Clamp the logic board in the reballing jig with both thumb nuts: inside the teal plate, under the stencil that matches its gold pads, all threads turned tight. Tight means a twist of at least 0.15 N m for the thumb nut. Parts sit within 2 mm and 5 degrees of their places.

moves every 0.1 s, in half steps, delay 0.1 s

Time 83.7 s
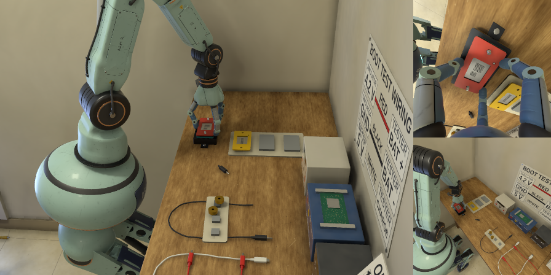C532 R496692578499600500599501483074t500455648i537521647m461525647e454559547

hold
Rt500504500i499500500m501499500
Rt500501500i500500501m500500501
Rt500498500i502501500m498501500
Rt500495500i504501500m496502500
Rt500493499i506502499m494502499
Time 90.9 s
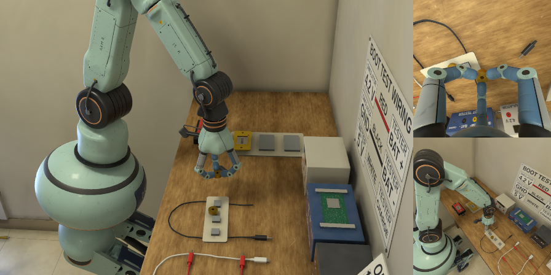C532 R500682501501600500577500564019t500482631i515508632m485508632e450558534

R495494590502422499500
R494496586501422497500
R495498583501420497500
R496500580501420497500
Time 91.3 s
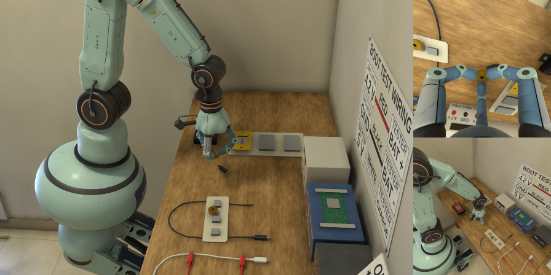C532 R499681521502600500527499596019t500482631i515508632m485508632e441555540

R496500578501422497500
R495500576501422497500
R496500578499420498500
R497500579499420498500
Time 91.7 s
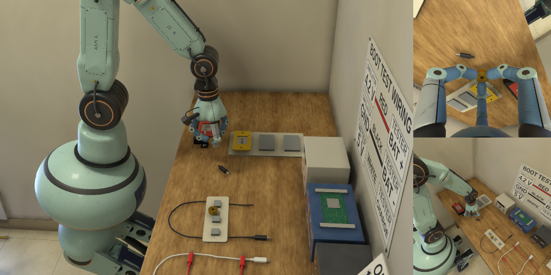C532 R498681538504600501468500595019t500482631i515508632m485508632e436554540

R497500579500422496500
R496500580500422496500
R493502584498420497500
R495502588498422497500
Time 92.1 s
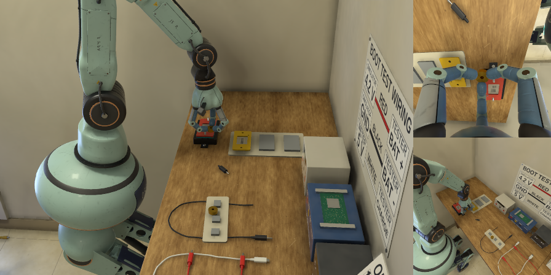C532 R497681555506600501420504559019t500482631i515508632m485508632e436554538

R497502594498422497500
R495506602498422497500
R494512605498428497500
R496518599499440498500t500504498i491495493m510495493
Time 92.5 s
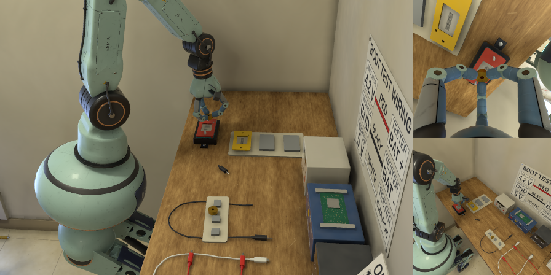C532 R495682576507600502400507504019t500482631i515508632m485508632e441555539

R497526570500462500500
R496528540502484499500
R500518519
hold
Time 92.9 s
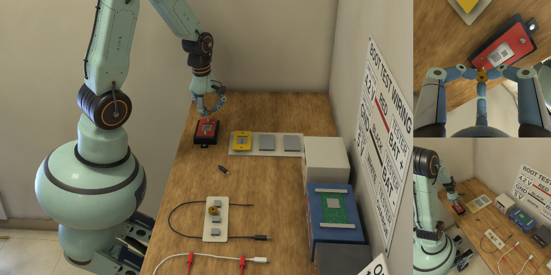C532 R495687589508600503402508480019t500482632i515508631m484508632e450558546

R500502500
hold
hold
hold
R500502500
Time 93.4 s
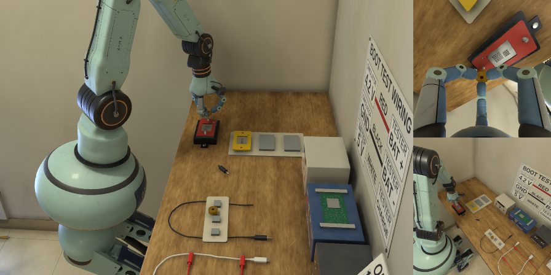C532 R495687589508600503402508481019t500482632i515508631m484508632e451558547

R500504500
R499506498
R499506498
hold
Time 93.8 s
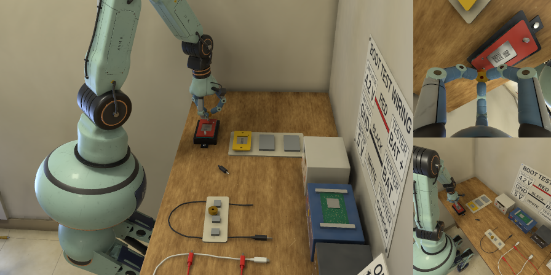C532 R495688589508600503402508481019t500482632i515508631m484508632e451558547

hold
R500500500
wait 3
R502502499
R502504499
R500508500
Ri492495494m510496493
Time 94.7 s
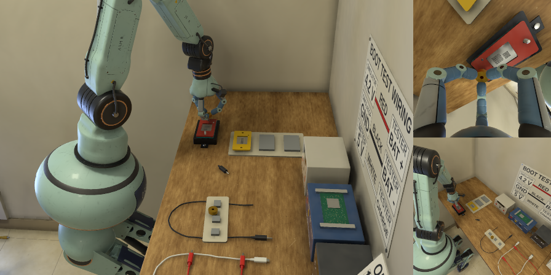C532 R495689589508600503402508481019t500482632i515508631m484508632e452558548

hold
R500500500
hold
Rt500504498i493496496m508497495
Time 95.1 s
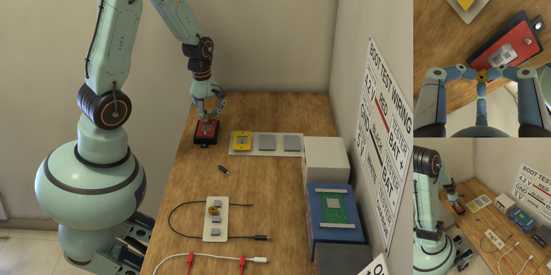C532 R495690589508600503402508481019t500482632i515507631m485507631e452559548

Rt500503499i495497497m506498496
hold
R500506500t500503498
R501510502
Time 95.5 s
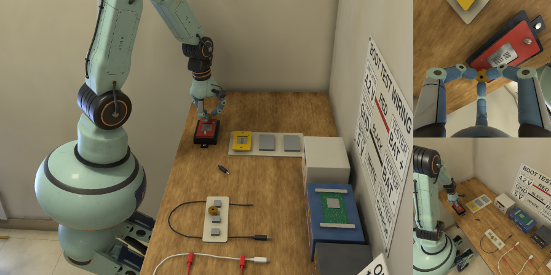C532 R495690589508600503402508481019t500482632i516507632m485507631e452559548

R501508502
Ri493497496
Rt500503498i492496495m507496496
Rt500504498i491495495m508496495
Rt500505498i490495494m508495495
hold
Rt500504498i493496496m506496496
Rt500501500i497499499m502499499
Rt500499500i501500500m499500500
Rt500496500i503502500m497502500
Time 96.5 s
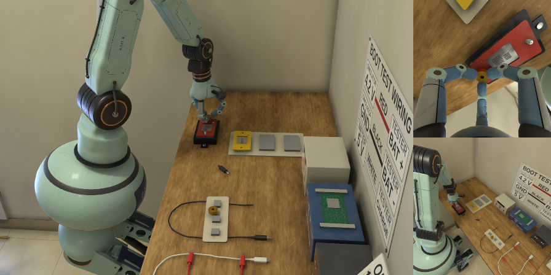C532 R495691589508600503402508481019t500482631i516508632m485508631e453559549

Ri504502500m496502500
hold
hold
Rt500499501i501501501m499501501
Ri500501501m499501501
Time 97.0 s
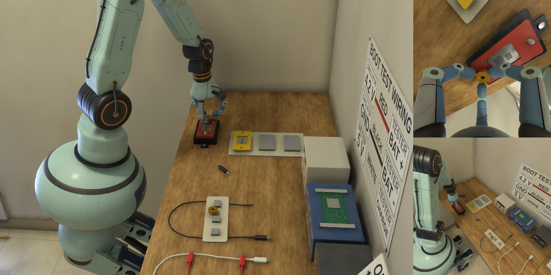C532 R495691589508600503402508481028t500478632i520510632m481510631e454559549

Rt500499501i500502501
R500500500498498501500m499501501
R502500499498486504500m499501501
R502500499499474506500
R500500500496470505500
R500498500496470505500
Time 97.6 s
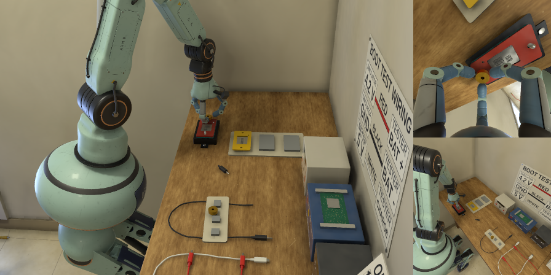C532 R495691589505600503405506471030t500477632i520512633m480511632e454559550

R500498500497470507500
R502498499497472507500
R503500501498484504500
R500500500498494501500
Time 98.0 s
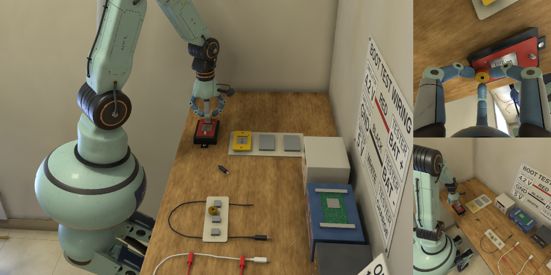C532 R495691589500600501413501450030t500477632i520512633m480511632e456560550

hold
hold
R500500500500502500500t500505500i496497500m505497500
R500500500500504500500m509495500
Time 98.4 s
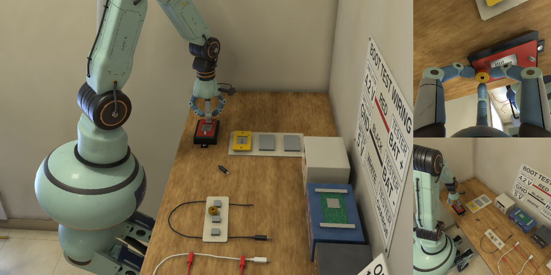C532 R495691589500600500415500448030t500477632i520512633m480511632e456560551

R500500500500506500500t500505500i496497500m504498500
R500500500500508500500t500504500i495498500m501500500
R501502502500520500500t500503500i499500500m499500499
R501502502500538500500t500499499i498499498m503498498
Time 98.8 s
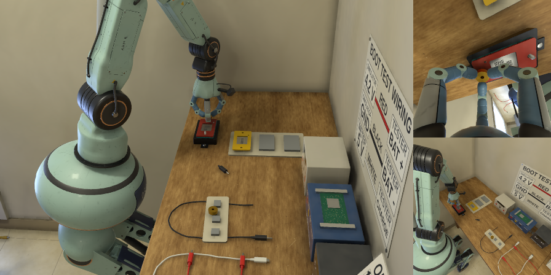C532 R495691589500600500413500451021t500482633i517509633m484509633e456560551

R500500500500570500500t500501498i494497496m507495496
R500502500500598500500t500503497i490495494m510493494
R500502500500608500500t500505497i491496495
R500502500502612499500t500504498i492497496m507496496
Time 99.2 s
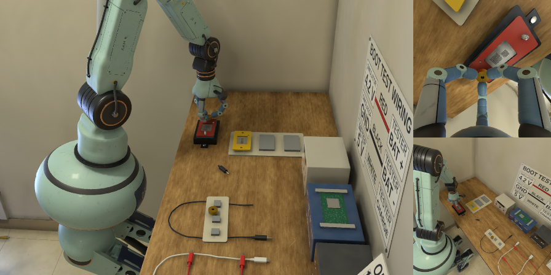C532 R495691589500600500400500500019t500482632i516508632m485509632e456560551

R500502500503614501500m508495496
R500502500501612502500t500505497i491497495m509495495
R500502500501614502500
R500502500500614500500
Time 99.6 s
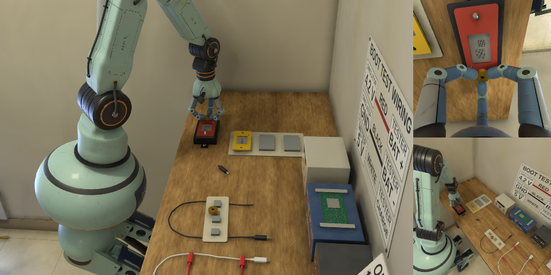C532 R495691589500600500434500576019t500482632i516508632m485508632e456560551

R500502500500612500500
R501502502501612502500
R501502502501614502500
R501502502501614502500
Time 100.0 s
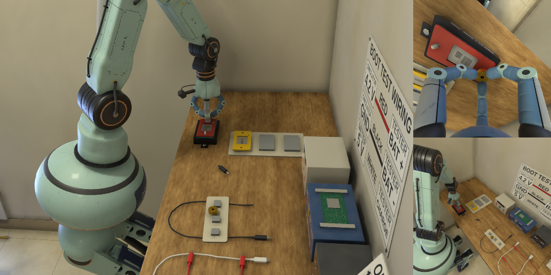C532 R495691589500600500514500599019t500482632i516508632m485508632e456560551

R499502503502612499500
R501502502502612499500
R501502502501612502500
R501502502501612502500
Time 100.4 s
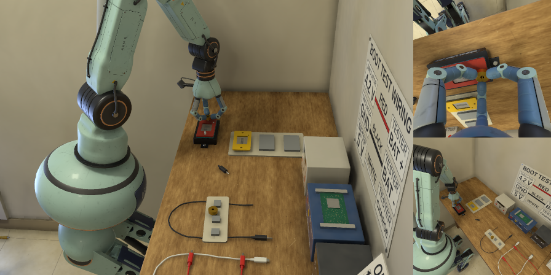C532 R495691589500600500585500553019t500482632i516508632m485508633e456560551

R501502502500612500500
R501502502502612499500
R501502502502614499500
R501502502503614501500
